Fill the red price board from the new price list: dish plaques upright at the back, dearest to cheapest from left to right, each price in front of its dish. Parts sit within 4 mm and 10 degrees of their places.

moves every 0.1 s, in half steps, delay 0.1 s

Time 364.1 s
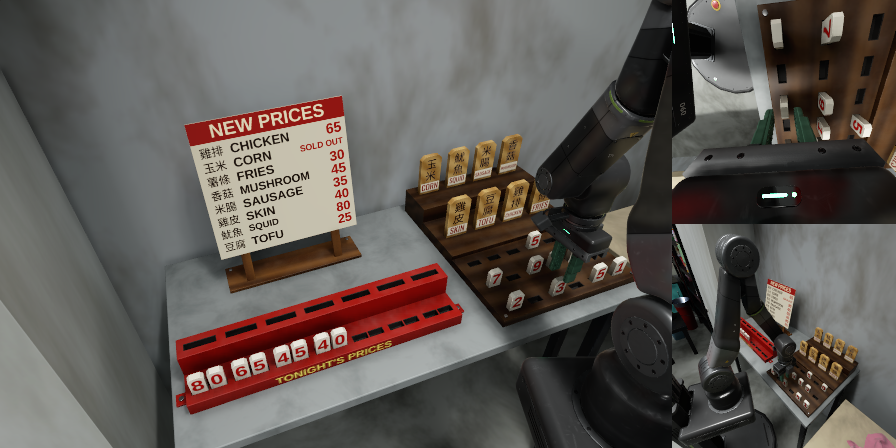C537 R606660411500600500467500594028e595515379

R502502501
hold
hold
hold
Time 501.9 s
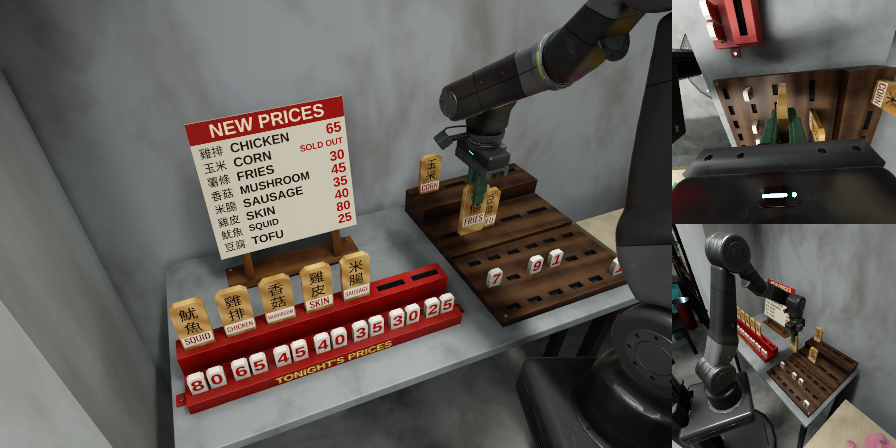C537 R559633436501600500467501594011e582514370

R410500437
R410498437
R411498435
R413500436
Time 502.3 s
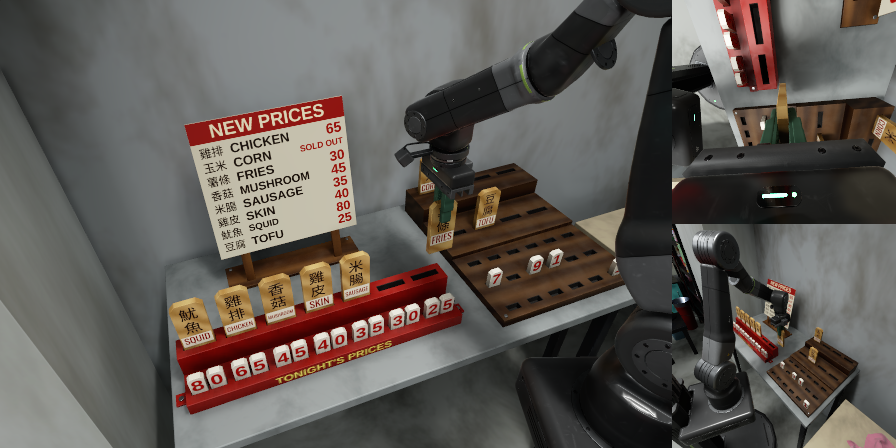C537 R541633424501600500467501594011e576513363

R418502442
R427504448
R442506458
R456508469
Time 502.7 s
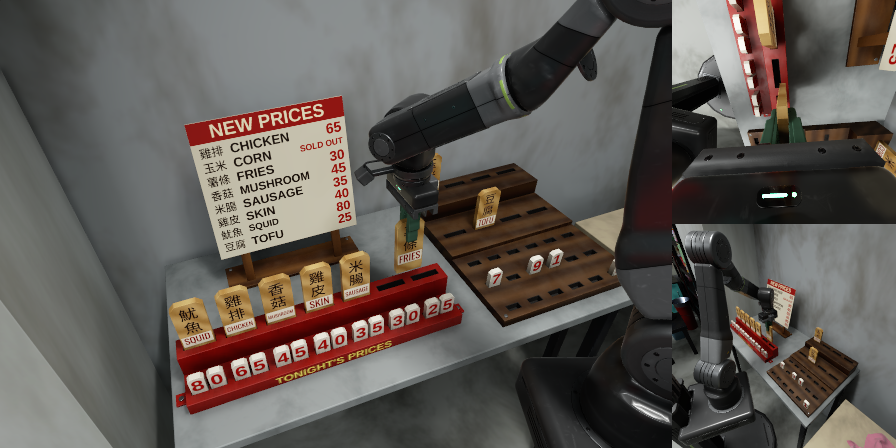C537 R523634411501600500467501594011e570514360

R473508480
R486508489
hold
hold
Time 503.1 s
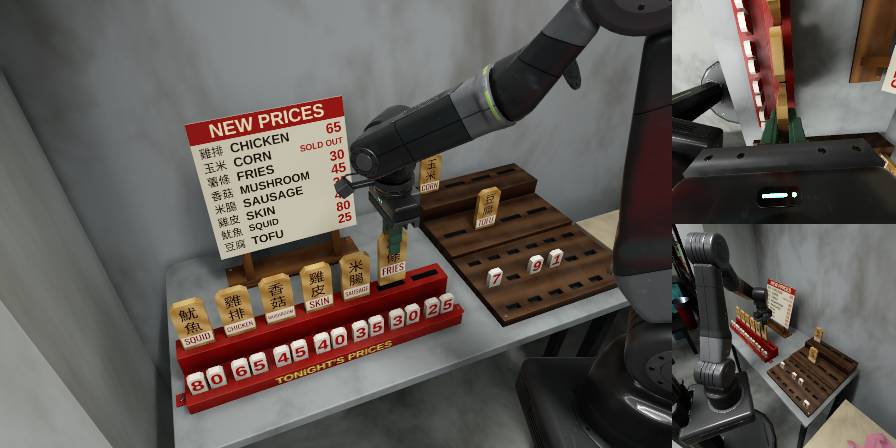C537 R519635408500600499467501594011e567515359

hold
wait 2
R504500500
hold
hold
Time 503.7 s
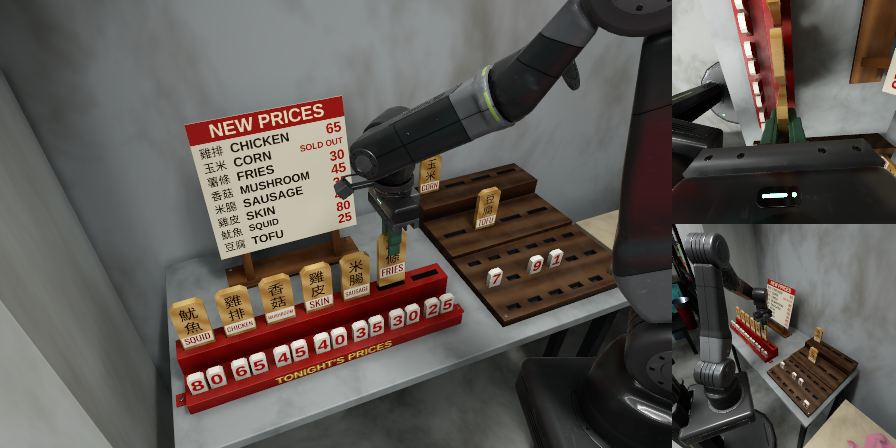C537 R519636408500600499467501594011e567515359

hold
R502500501
R502506501
R502510501
R501510498
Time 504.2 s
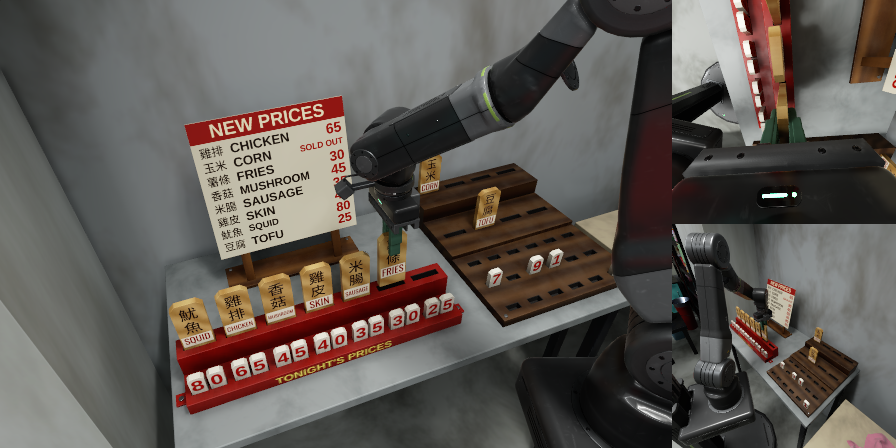C537 R519637409500600499467501594011e567515360

R501510498
R503510499
R503510499
R503508499
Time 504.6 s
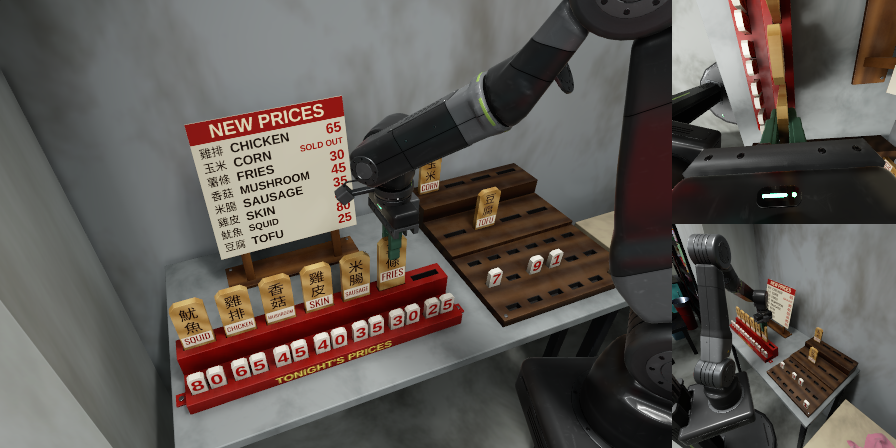C537 R519639408500600499467501594011e565516361

R502510501
R502510501
R501510498
R501510498
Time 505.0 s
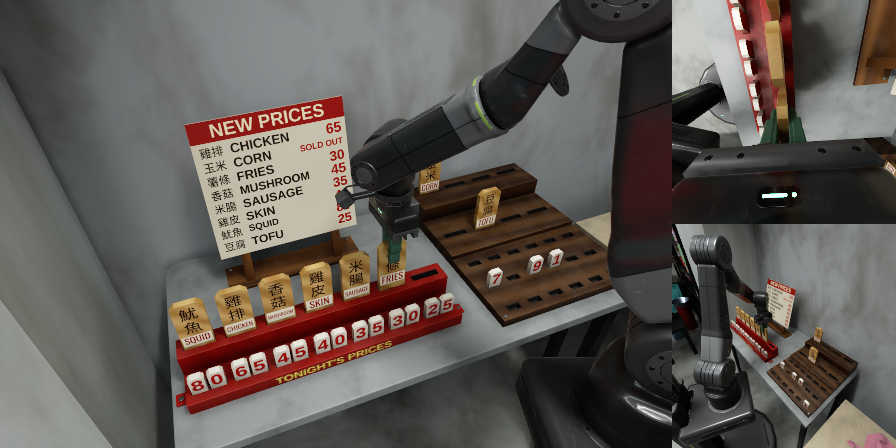C537 R519641409500600499467501594011e564517362

R503508499502500501517
hold
hold
hold
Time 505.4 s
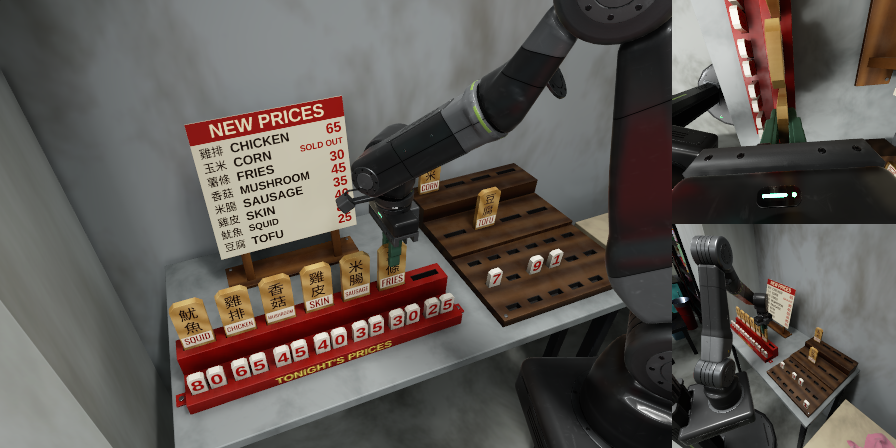C537 R519643408500600500467500594027e563517362

hold
hold
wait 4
R501490498
R503478499
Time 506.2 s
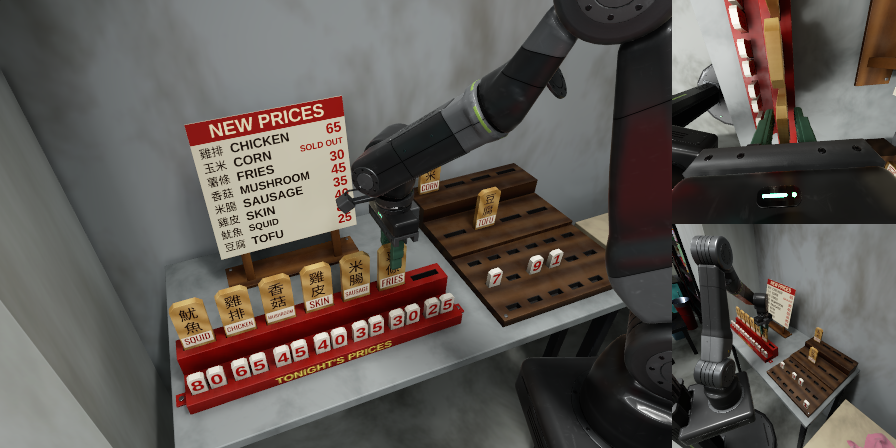C537 R519642408500600500467500594028e564517362

R503454502
R507436504
R514436511
R526450519
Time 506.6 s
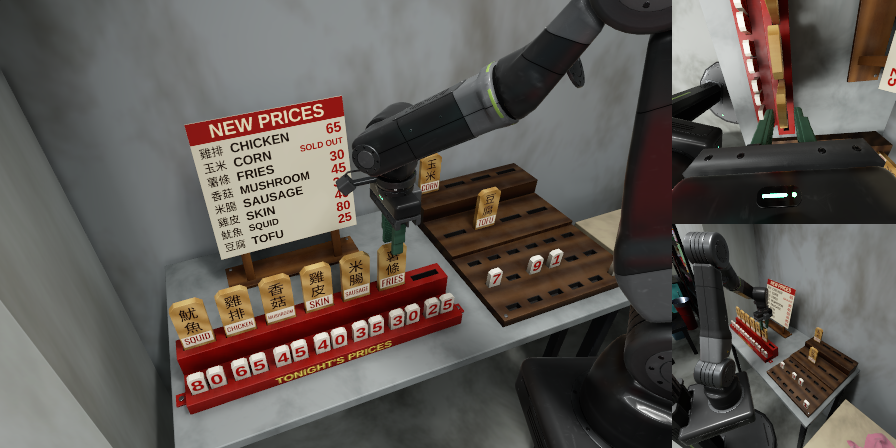C537 R521631410500600500467500594028e571514358

R540472533
R553490546
R566500560
R575504568
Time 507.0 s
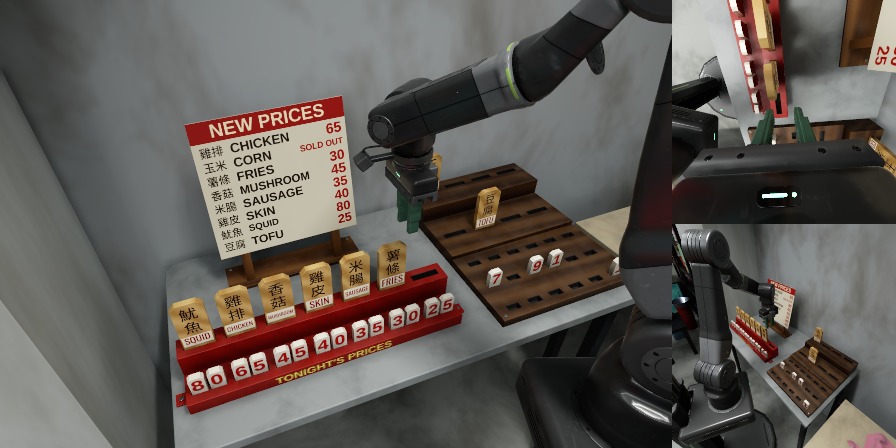C537 R531627419500600500467500594028e576513360

R580508571
R583512570
R585516571
R584518573
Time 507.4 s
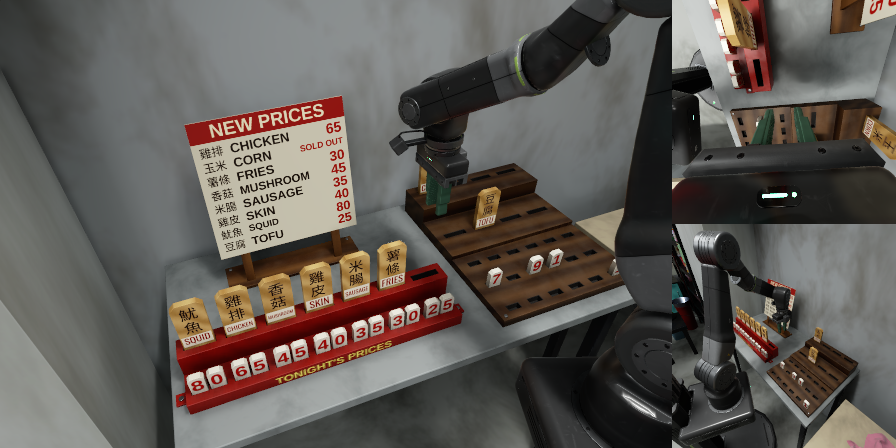C537 R550630437499600499467500594028e579514369

R584518573
R584518573
R582518572
R581518569
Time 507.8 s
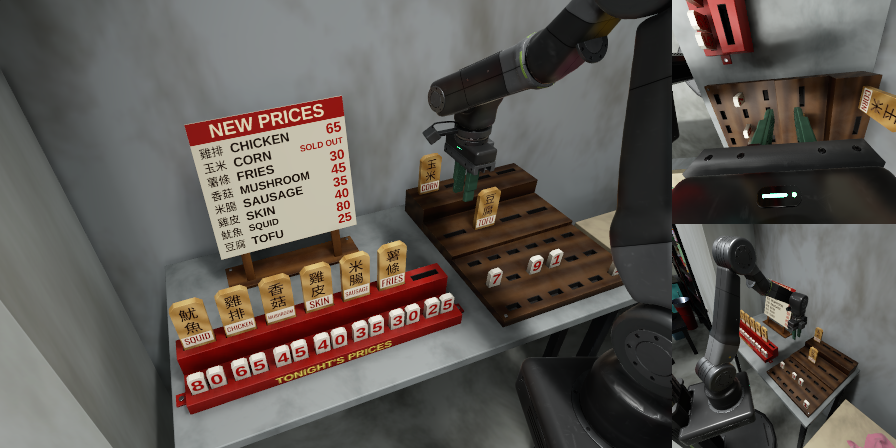C537 R566634451499600499467500594028e582518381

R575518565
R567518558
R554518545
R540516533
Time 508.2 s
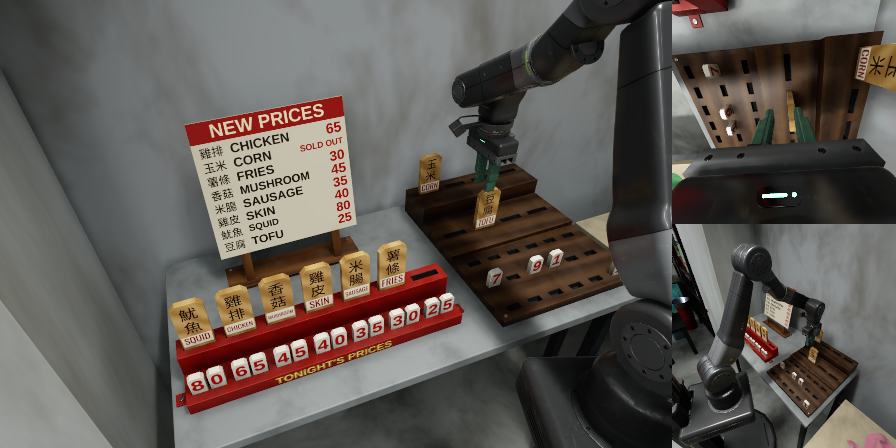C537 R581639465499600499467500594028e586523391

R523512520
R512510510
R506506502
hold
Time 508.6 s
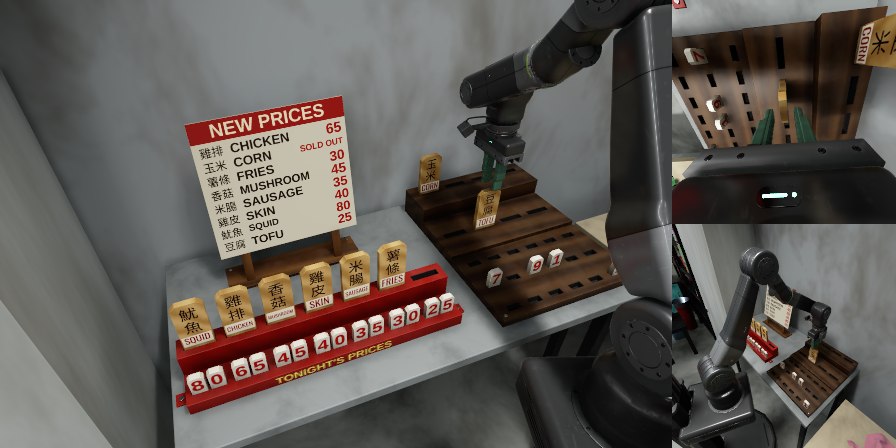C537 R583641467500600500467500594028e587524395

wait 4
R499498497
hold
hold
hold
R499510497
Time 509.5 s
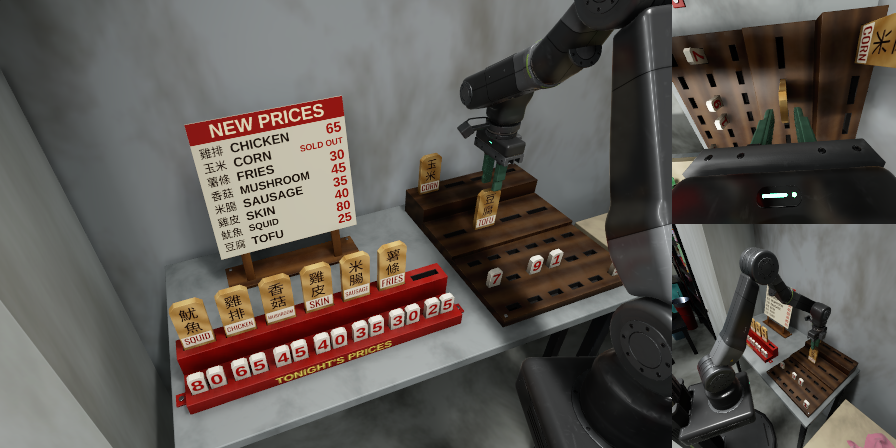C537 R583641467500600500467500594028e586524395

R499522497
R500536500
R501542498
R501540498
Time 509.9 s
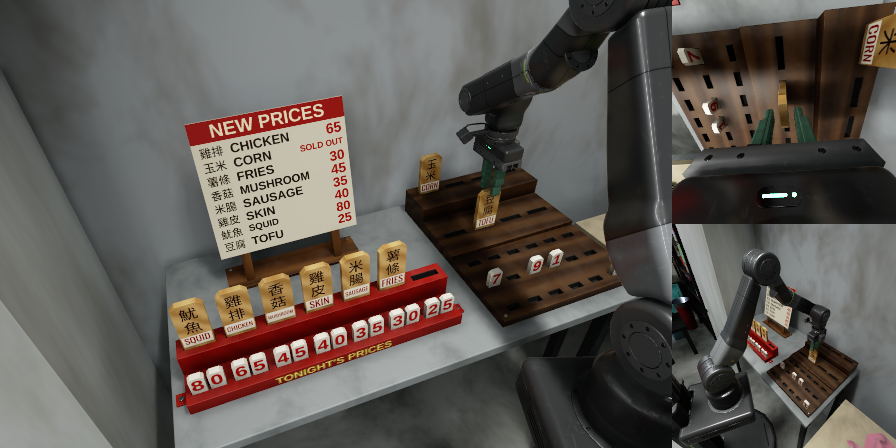C537 R583647467500600500467500594028e585527398

R500534496
R499524497
R501514498
hold
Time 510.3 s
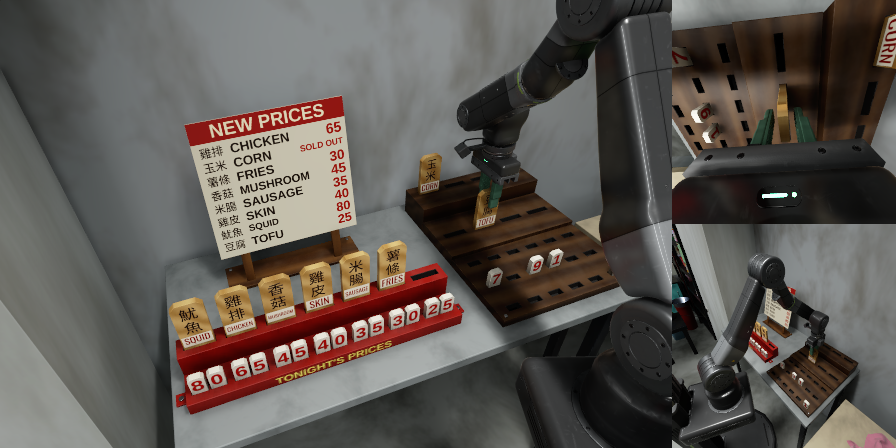C537 R583653467500600500467500594028e584529401

hold
R501498498500500500472
hold
hold
hold
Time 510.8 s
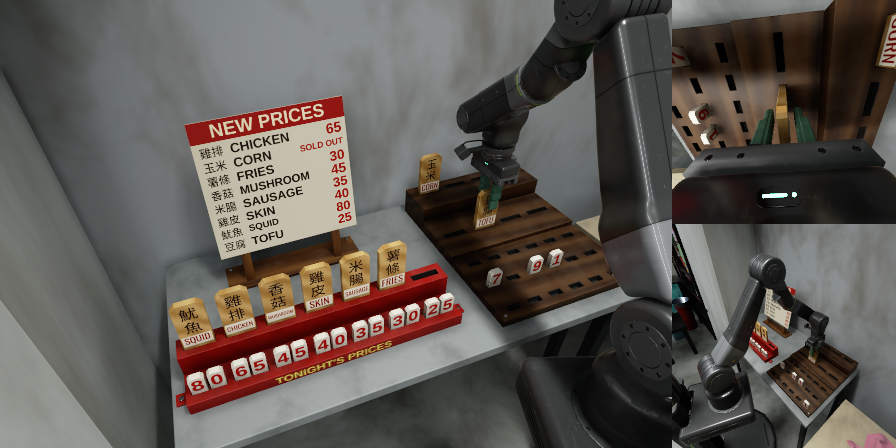C537 R583654467500600500467500594028e584530402

hold
hold
hold
R499488497
R499474497
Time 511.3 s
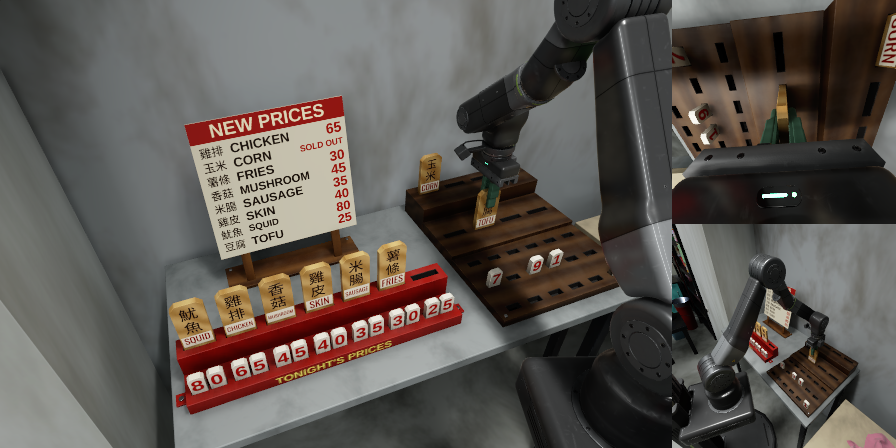C537 R583654467500600500467500594011e585529401

R498448496
R495424492
R486414481
R476424470
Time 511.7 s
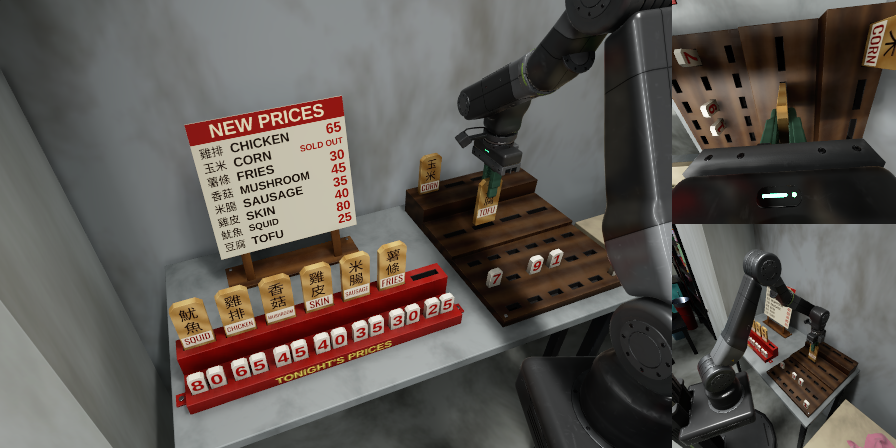C537 R582641466500600500467500594011e586523393

R461450453
R448476440
R436492425
R429498418
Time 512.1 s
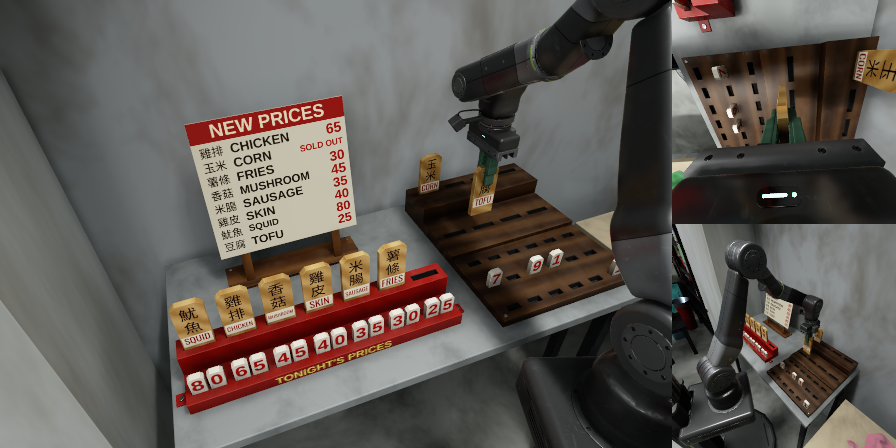C537 R571633453500600500467500594011e584517381

R425498413
R424498411
R424498411
R426500412
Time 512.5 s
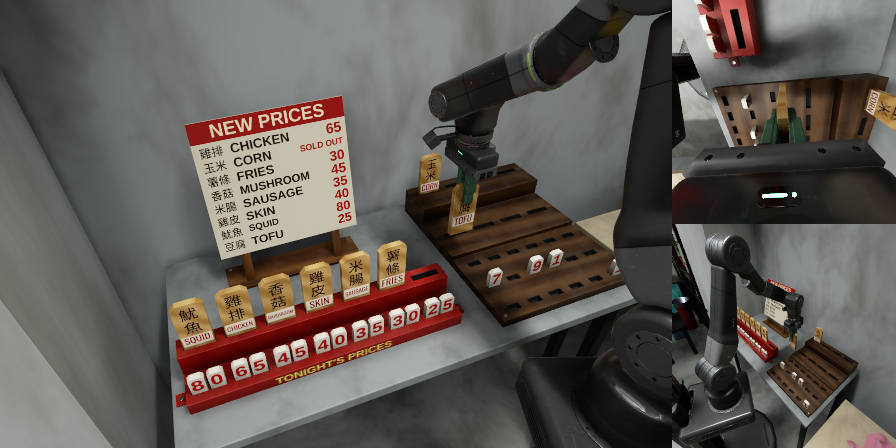C537 R555632435500600500467500594011e580514369

R429502418
R436504425
R448508440
R461508453
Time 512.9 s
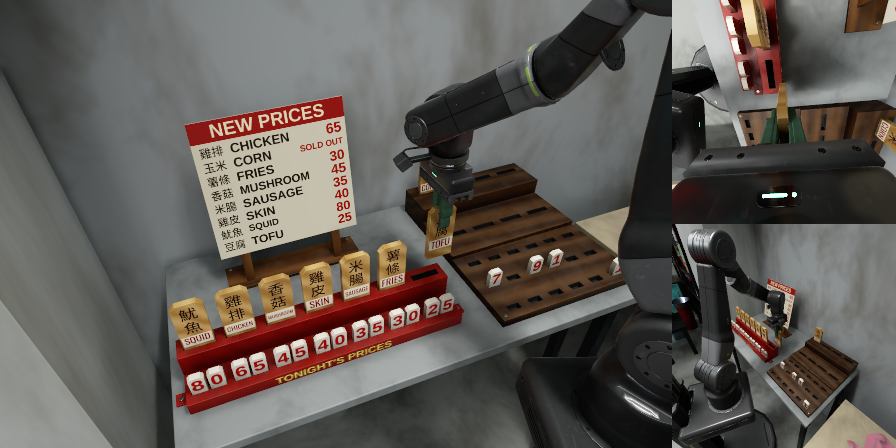C537 R541634419500600500467500594011e578512361

R475508472
R488506482
R495504492
R499502497
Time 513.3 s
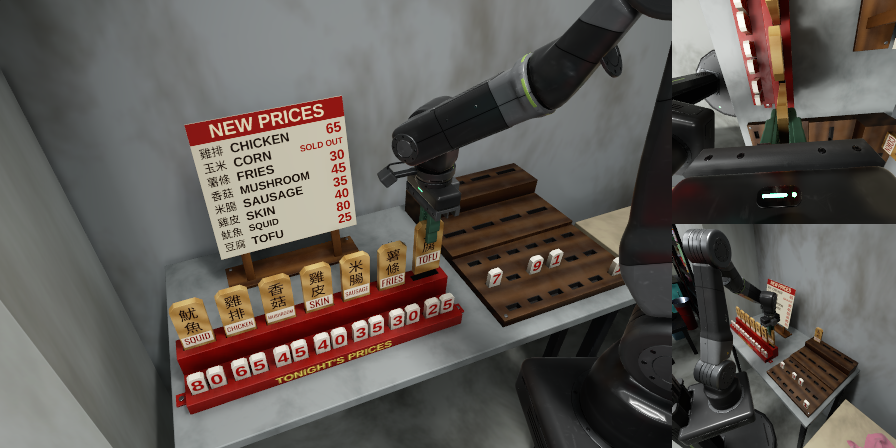C537 R537635414500600500467500594011e576512360

hold
hold
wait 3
R504498500
hold
